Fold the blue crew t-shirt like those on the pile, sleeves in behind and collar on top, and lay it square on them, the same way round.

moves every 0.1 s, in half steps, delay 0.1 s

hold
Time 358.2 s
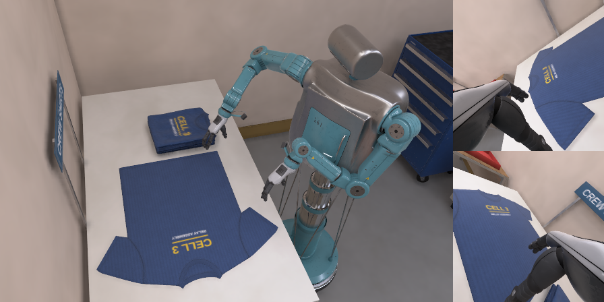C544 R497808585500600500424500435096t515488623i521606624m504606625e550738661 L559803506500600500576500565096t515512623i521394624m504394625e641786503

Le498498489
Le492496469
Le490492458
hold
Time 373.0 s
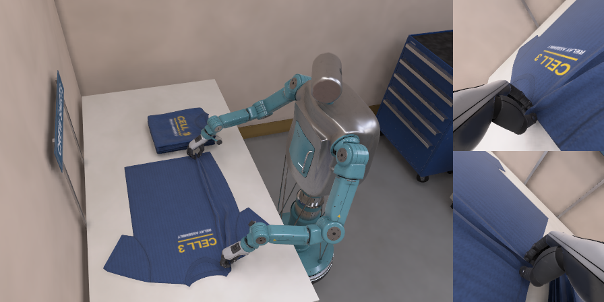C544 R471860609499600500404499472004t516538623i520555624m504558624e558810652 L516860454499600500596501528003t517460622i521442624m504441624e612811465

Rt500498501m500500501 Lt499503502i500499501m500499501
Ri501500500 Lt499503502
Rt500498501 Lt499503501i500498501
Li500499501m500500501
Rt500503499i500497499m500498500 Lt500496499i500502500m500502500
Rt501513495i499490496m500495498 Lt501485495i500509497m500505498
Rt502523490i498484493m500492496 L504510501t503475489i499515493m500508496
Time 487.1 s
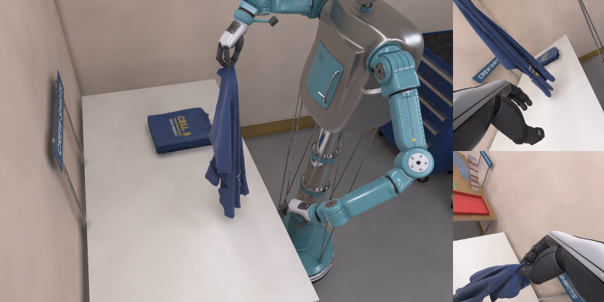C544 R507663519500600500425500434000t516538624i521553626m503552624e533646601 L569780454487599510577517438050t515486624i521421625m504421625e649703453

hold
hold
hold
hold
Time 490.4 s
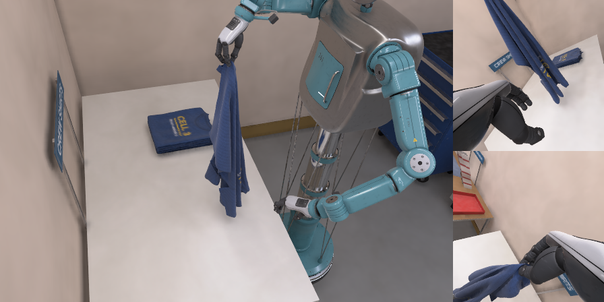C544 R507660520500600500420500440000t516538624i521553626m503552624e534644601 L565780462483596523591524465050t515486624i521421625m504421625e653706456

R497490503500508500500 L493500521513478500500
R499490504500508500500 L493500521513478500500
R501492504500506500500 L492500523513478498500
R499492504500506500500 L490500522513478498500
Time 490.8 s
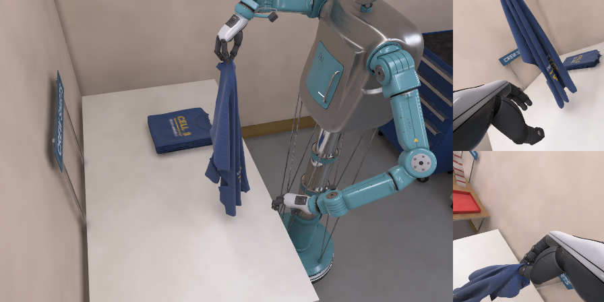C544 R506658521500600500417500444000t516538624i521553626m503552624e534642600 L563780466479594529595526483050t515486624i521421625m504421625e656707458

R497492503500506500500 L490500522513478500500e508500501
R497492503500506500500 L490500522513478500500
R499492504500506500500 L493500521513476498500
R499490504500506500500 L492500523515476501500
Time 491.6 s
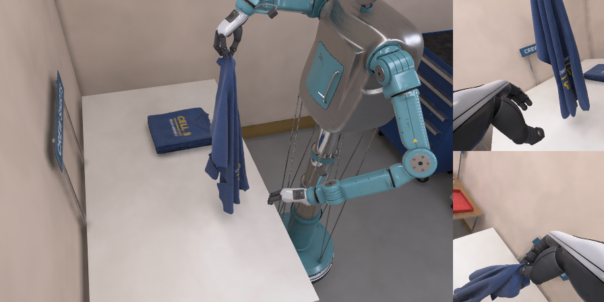C544 R505655523500600500412500452000t515538624i521553626m503552624e535640599 L559780476469587538595525520050t515486624i521421625m504421625e656705456

R497492503500506500500 L490498522513478498500
R499492504500506500500 L493500521513478498500
R499492504500506500500 L493502519513478498500
R499490504500506500500 L493502525513478500500
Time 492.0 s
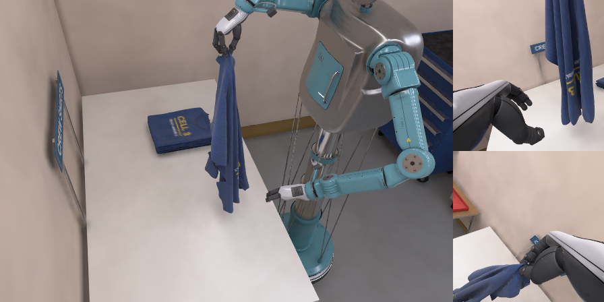C544 R505654523500600500410500457000t515538624i521553626m503552624e536639599 L557780480463583541590522537050t515486624i521421625m504421625e649701451

R499490502500506500500e504484499 L493500525513478500500
R499492502500506500500e504480501 L494500523513478498500
R499492504500508500500e504482501 L491500520513478498500
R499492504500508500500e504484506 L490500522513478500500
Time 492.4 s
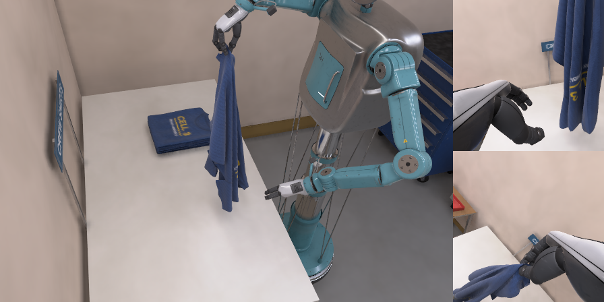C544 R504652524500600500408500461000t515538624i521553626m503552624e537635599 L555780485457580542583517553050t515486624i521421625m504421625e648703453

R496492505500506500500 L491500524513478500500
R499490504500506500500 L491500524513478498500
R499492504501506498500 L492500523513478498500
R499492504500506500500e504486499 L490500522513478500500
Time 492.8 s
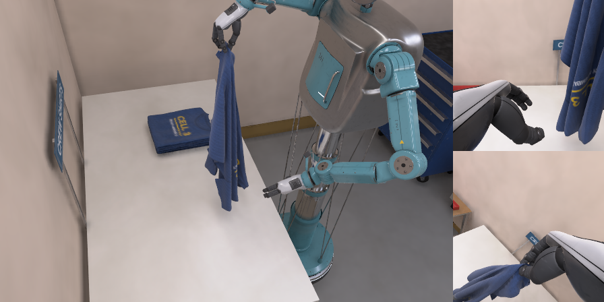C544 R504650525500600500406500465000t515538624i521553626m503552624e537633599 L553779490451576542573510567050t515486624i521421625m504421625e647708456

R497492503500506500500e505482504 L492500523513478500500
R499490504500506500500e506482502 L492500523513478500500
R499492504500506500500e504488499 L493500521513480500500
R499494502500506500500e504492499 L494500517511482500500
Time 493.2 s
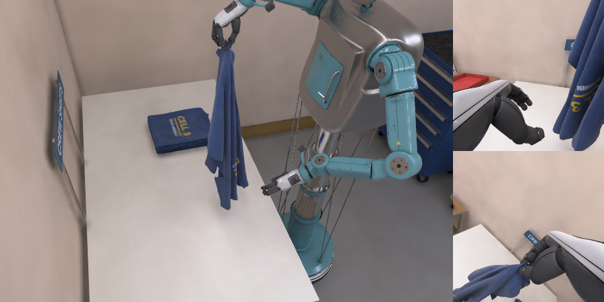C544 R503649525500600500405500469000t515538624i521553626m503552624e538630599 L551779495444572541562504578050t515486624i521421625m504421625e647713461

R499494502e504492499 L495500515509486499500
R499496502500504500500e504490501 L495500513506490500500
L497500508503494499500
R500496500
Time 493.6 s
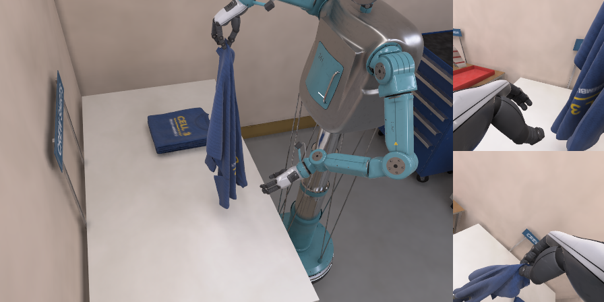C544 R503648526500600500404500472000t515538624i521553626m503552624e539628599 L550779497441571540555500583050t515486624i521421625m504421625e647715464

L500500500500500500500
hold
hold
hold
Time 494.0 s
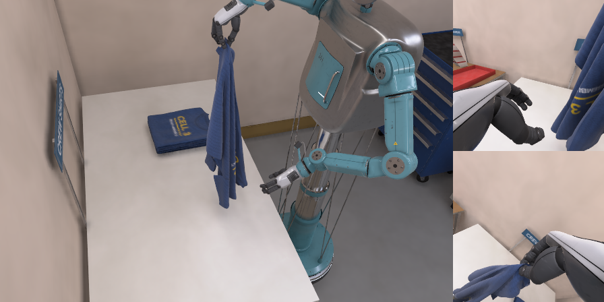C544 R503648526500600500404500472000t515538624i521553626m503552624e539628599 L550779497441571540555500583050t515486624i521421625m504421625e647715464

R500500500
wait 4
L498506506t500496500i500504500m500504500
L494512511t500495500i500505500m500505500
L492518516500502500500i500505500m500505500
L491522520t500496500i500504500m500504500
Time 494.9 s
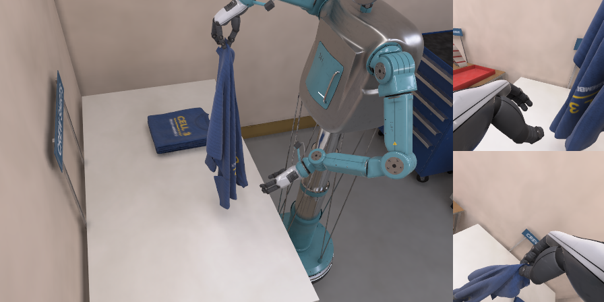C544 R503648526500600500404500472000t515538624i521553626m503552624e539628599 L549781498441571540556500583043t515482624i521425625m504425625e646717466

L490526522500502500500i500502500m500501500
L489528524500502500500t501488498i500507499m500503499
L489530524500502500500t500499500i500501500m500501500
L489530526500502500500t500492499i500506499m500504500
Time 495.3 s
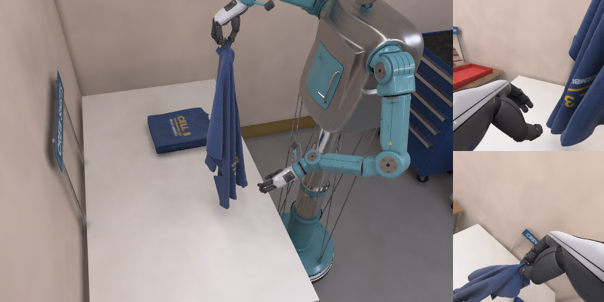C544 R503648526500600500404500472000t515538624i521553626m503552624e539628599 L547787503442570541557500582031t516475624i521430625m504428625e643721472

L489530526500502500500t499504501i500497501m500499501
L486530527500504500500
L487530525
L487530525498502499500
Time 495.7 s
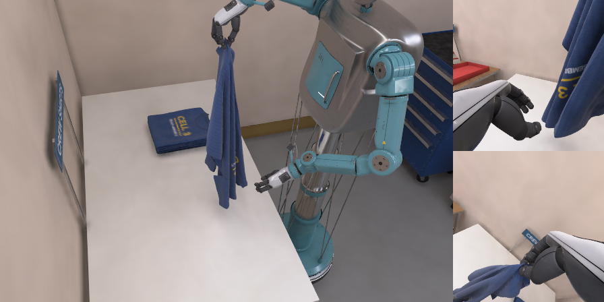C544 R503648526500600500404500472000t515538624i521553626m503552624e539628599 L544793508443570542559500581034t515477624i521428626m504428625e639724478

L485528524498502499500
L482524526500502500500t500501500
L478520526
L474518525
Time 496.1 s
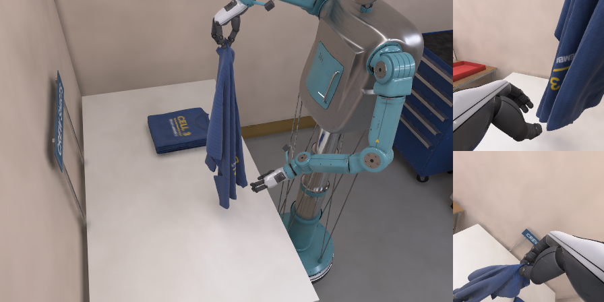C544 R503648526500600500404500472000t515538624i521553626m503552624e539628599 L541799514443571543560500580035t515478624i521428626m504428626e635727485

L469514523
L469514523
L468512525
L470512523
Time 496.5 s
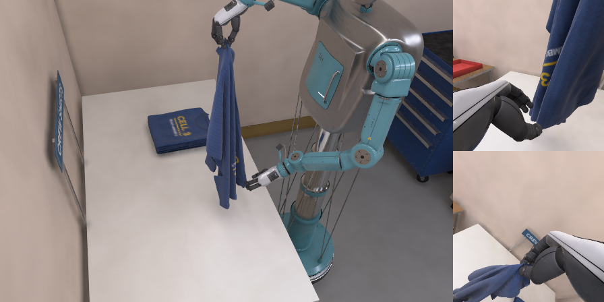C544 R503648526500600500404500472000t515538624i521553626m503552624e539628599 L534802519443570542560500580036t515478624i521428626m504428626e628729491

L474510520
L477510517
L479508516
L483506513
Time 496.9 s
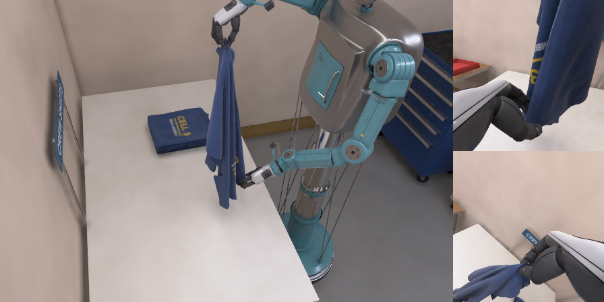C544 R503648526500600500404500472000t515538624i521553626m503552624e539628599 L529804523443570542560500580036t515478624i521428626m504428626e622729497

L491504507
hold
hold
hold
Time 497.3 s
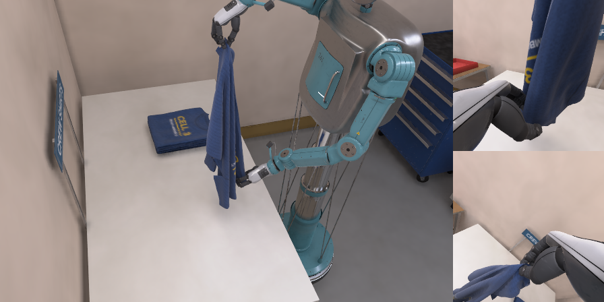C544 R503648526500600500404500472000t515538624i521553626m503552624e539628599 L527805524443571542560500580036t515478624i521428626m504428626e621729498

hold
L500500500
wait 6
Lt500495500i500506500m500506500
hold
Lt500495500i500507500m500506500
Lt500496500i500507500m500506500
Lt500496500i500507500m500506500
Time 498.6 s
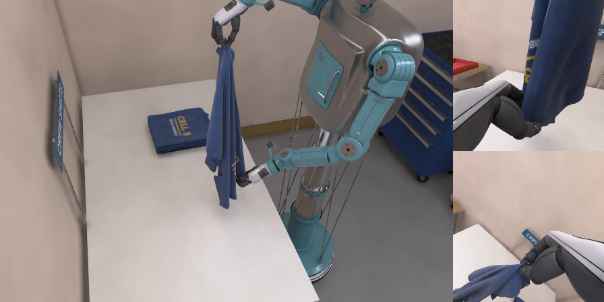C544 R503648526500600500404500472000t515538624i521553626m503552624e539628599 L527805524443571542560500580024t515473624i521435626m504434626e621729498

Lt500496500i500507500m500506500
Lt500496500i500507500m500506500
Lt500495500i500507500m500506500
Lt500495500i500508499m500506499
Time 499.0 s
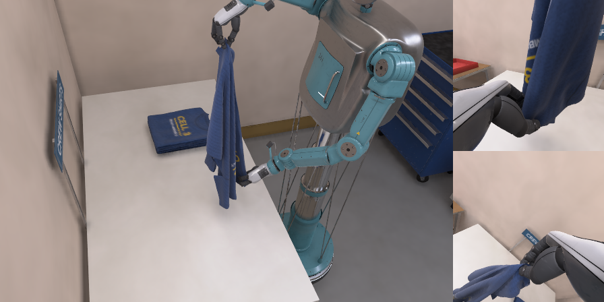C544 R503648526500600500404500472000t515538624i521553626m503552624e539628599 L527805524443571542560500580011t515469624i521443626m504442626e621729498

Lt500495500i500508499m500506500
Lt500495500i500507498m500506500
Lt500494500m500506500
Lt500496499i500503499m500502499
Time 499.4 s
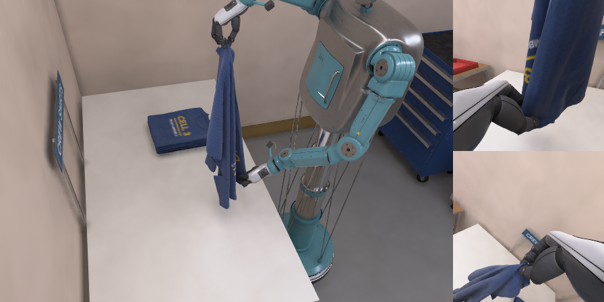C544 R503648526500600500404500472000t515538624i521553626m503552624e539628599 L527805524443571542560500580003t515467625i521451625m504448626e621729498

Lt501488497i499506498m500504498
Lt502481494i499511496m501507497
Lt502477492i498514494m501508496
Lt502477492
Li496513494
